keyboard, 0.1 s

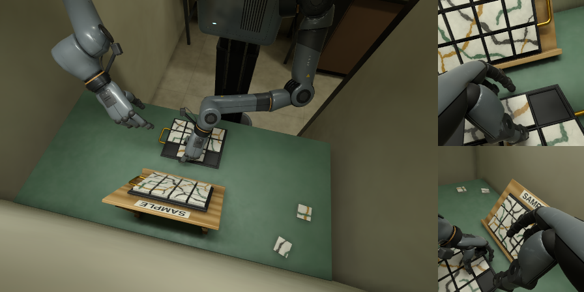R -204 547 350, 37 91 19, 36 4 -93, 42, tips 17 6 124, 27 86 125, 6 44 75, -13 40 66. L -104 790 339, -40 90 17, 9 -15 98, 41, tips 17 -7 124, 27 -85 125, 6 -45 69, -13 -40 62. Base. Camera 825, 5 91 42, 100 -5 0

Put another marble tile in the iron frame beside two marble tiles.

R> x1 L> d1 r6 w1 k2 ring 0 0 2
